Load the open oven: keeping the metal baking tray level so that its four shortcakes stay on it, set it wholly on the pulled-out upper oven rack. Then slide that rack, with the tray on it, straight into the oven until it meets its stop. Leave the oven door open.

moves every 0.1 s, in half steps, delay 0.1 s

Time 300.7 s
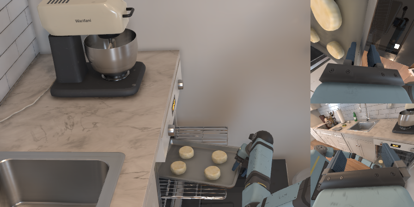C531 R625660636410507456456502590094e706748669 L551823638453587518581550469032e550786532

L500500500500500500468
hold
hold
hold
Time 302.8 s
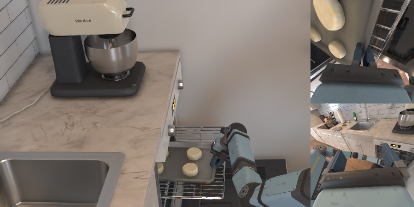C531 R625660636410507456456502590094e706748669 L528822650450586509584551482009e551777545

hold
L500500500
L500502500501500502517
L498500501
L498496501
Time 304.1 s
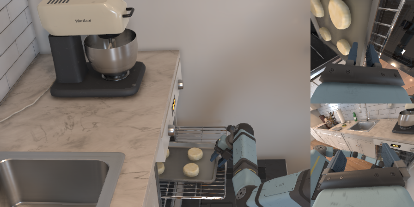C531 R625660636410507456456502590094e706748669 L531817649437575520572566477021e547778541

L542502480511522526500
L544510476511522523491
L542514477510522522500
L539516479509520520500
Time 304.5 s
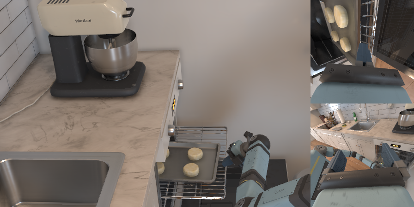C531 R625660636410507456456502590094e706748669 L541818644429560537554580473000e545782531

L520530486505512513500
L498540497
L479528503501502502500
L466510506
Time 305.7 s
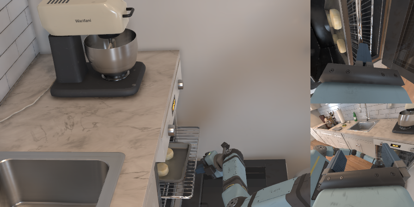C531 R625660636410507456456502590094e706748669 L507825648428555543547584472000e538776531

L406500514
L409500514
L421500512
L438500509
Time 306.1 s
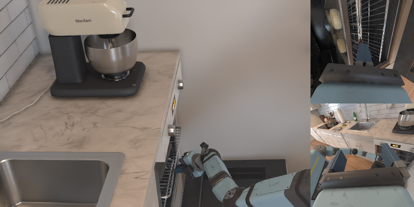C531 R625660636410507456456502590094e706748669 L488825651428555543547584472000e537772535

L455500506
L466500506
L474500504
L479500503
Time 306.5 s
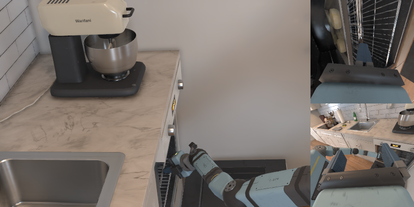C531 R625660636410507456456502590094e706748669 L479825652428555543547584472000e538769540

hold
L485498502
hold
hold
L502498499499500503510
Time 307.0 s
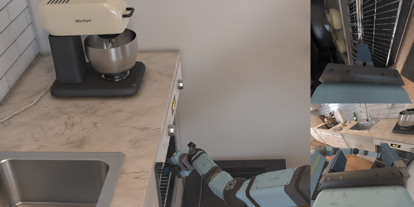C531 R625660636410507456456502590094e706748669 L478825652428555542548583472000e539768541

L520494495499500503527e488500484
L554492489
L580486483500500500540
L592484478500500500529
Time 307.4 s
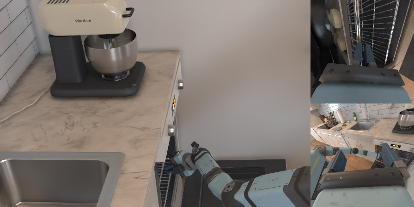C531 R625660636410507456456502590094e706748669 L484823651428555542547584472019e537769538

L593476477500500500529
L591468474
L588458472500500500519
L585452471e488504472
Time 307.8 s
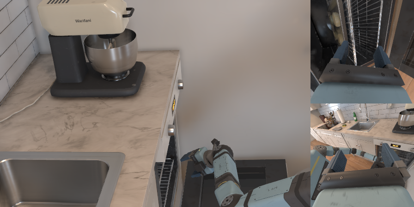C531 R625660636410507456456502590094e706748669 L504818646428555542547584472068e534774528

L577452473500500500507
L558464480
L536478486
L517490493
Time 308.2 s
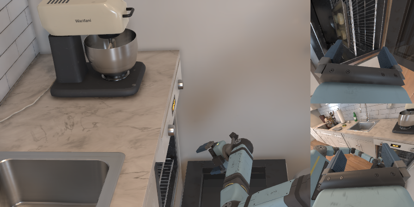C531 R625660636410507456456502590094e706748669 L522808640428555542547584472093e533775523

hold
hold
hold
hold
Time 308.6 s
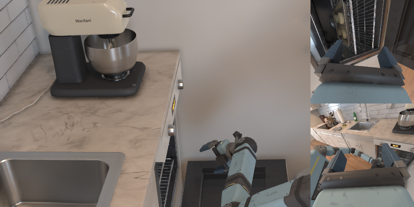C531 R625660636410507456456502590094e706748669 L523807639428555542547584472093e533775523

hold
hold
hold
hold
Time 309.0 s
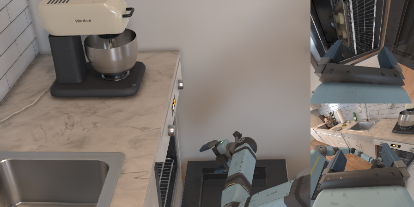C531 R625660636410507456456502590094e706748669 L523807639428555542547584472093e533775523

hold
hold
hold
hold
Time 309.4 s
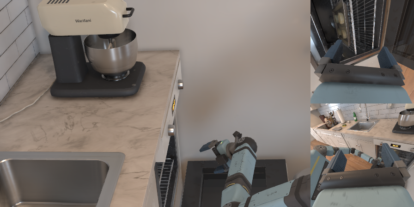C531 R625660636410507456456502590094e706748669 L523807639428555542547584472093e533775523

done
